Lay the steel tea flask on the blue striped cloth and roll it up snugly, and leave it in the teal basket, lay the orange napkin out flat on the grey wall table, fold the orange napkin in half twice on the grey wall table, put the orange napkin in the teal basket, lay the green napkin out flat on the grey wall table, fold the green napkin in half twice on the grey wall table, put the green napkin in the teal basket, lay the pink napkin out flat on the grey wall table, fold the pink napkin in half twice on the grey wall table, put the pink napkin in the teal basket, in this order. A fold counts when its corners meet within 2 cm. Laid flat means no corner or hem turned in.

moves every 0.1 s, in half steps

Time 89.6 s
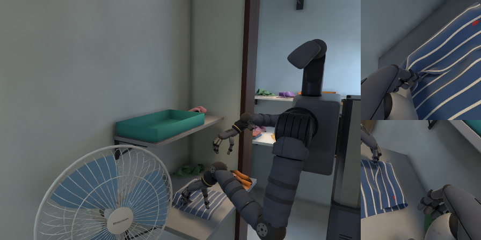C512 R558616593482598496404482479052t514514624i521580625m504580625r488581622l472583609e664580627 L519655525499600502584502446096t514509624i521397625m504398625r487397622l473401605e574630442

L503516497l499496498
hold
hold
hold
Lm500501500
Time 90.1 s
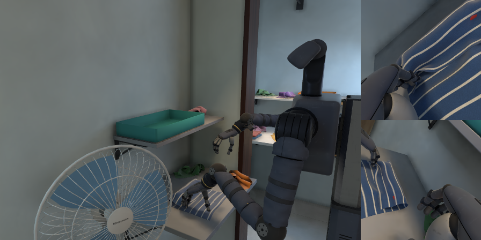C512 R558616593482598496404482479052t514514624i521580625m504580625r488581622l472583609e664580627 L519657525500600501584500446096t515509624i521399626m503396626r487396622l472398604e574630442

Lt500501500i498497499m500517498r500508501l500501500
Lt500502500i496496499m501544485r501537495l502520506
Lt500502499i495496498m502555461r502557473l505549496
Lm502538455r502551451l506558468
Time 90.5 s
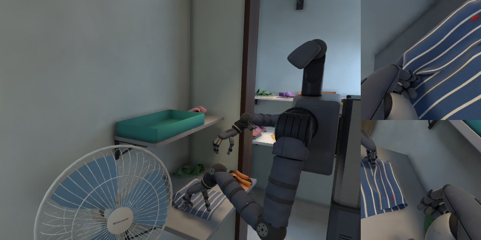C512 R558616593482598496404482479052t514514624i521580625m504580625r488581622l472583609e664580627 L519657525500600501584500446077t515511623i517396625m505441608r486435614l475424612e574630442

Li498498499m502515467r504525454l504537451
Lm501503486r501505475l502510464
Lm500501495r500500491l500498485
Lr500500496l501499494
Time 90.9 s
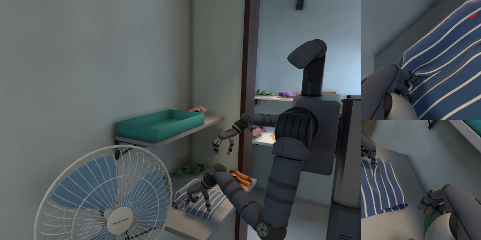C512 R558616593482598496404482479052t514514624i521580625m504580625r488581622l472583609e664580627 L519657525500600501584500446070t515512623i515397625m506456575r490459569l478462563e574630442

Lm500500499r500500498l500499497
Lr500500498
Ll500500499
hold
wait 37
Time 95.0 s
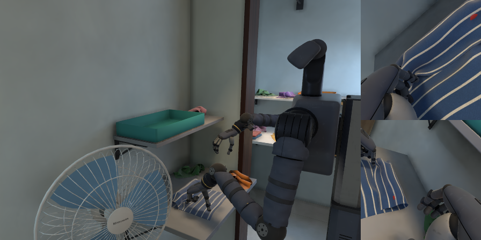C512 R558616593482598496404482479052t514514624i521580625m504580625r488581622l472583609e664580627 L519657525500600501584500446070t515512623i515396624m506456574r490460566l478461560e574630442

L511490498
L520476497499500502500
L521458508505500510500
L513446522511500517500
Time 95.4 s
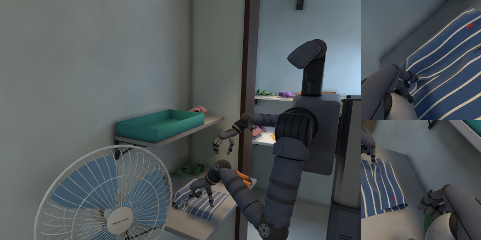C512 R558616593482598496404482479052t514514624i521580625m504580625r488581622l472583609e664580627 L523650526495600503584506446070t515512623i515396624m506456574r490460566l478461560e576631442

L503444537514500520500
L494450549515500523500e497502525
L489462556515500523500e495502528
L486474559515500523500e482500525
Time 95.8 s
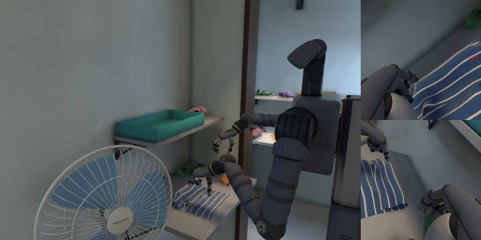C512 R558616593482598496404482479052t514514624i521580625m504580625r488581622l472583609e664580627 L521640538478597514581526448071t515512623i515396624m506456574r490460566l478461560e576631447

L480482563514500520500e467496524
L475488563512500518500e458490526
L473490565511500517500e457488528
L472494560509500514500e457488528
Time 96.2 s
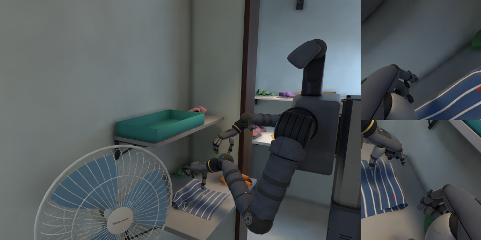C512 R558616593482598496404482479052t514514624i521580625m504580625r488581622l472583609e664580627 L514637552465591522577541451071t515512623i515396624m506456574r490460566l478461560e567629453

L477496549508502512500e461488523
L483498534507500509500e476492517
L489500517
hold
